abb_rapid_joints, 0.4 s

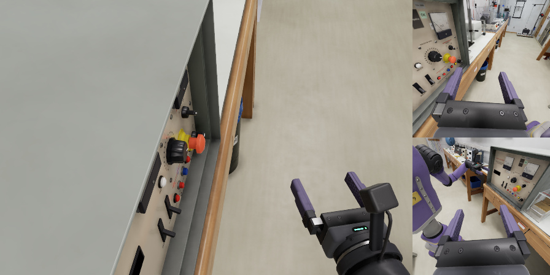R joints 60 35 -28 83 -47 89 -68, 360 -65 1222, -27 95 -12, 94 29 19, 68. L joints -21 32 70 111 115 -73 122, 259 380 1151, 91 -41 -7, -42 -90 -10, 68. Torso joints 450. Camera 101 650 1563, 59 -35 -73, -57 -82 -7
T_ROB_R: MoveAbsJ [59.7,34.7,-28.0,82.6,-46.8,89.1,-68.3], vmax, fine, tool0;
T_ROB_R: g_MoveTo 68.0;
T_ROB_L: MoveAbsJ [-21.3,32.0,69.7,111.2,114.8,-73.2,122.2], vmax, fine, tool0;
T_ROB_L: g_MoveTo 68.0;
Set_torso [450.2];

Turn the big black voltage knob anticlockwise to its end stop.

T_ROB_R: MoveAbsJ [60.5,34.8,-27.2,83.9,-46.9,88.8,-67.0], vmax, fine, tool0;
T_ROB_L: MoveAbsJ [-21.6,32.2,70.9,111.8,115.8,-73.2,122.7], vmax, fine, tool0;
Set_torso [407.7];
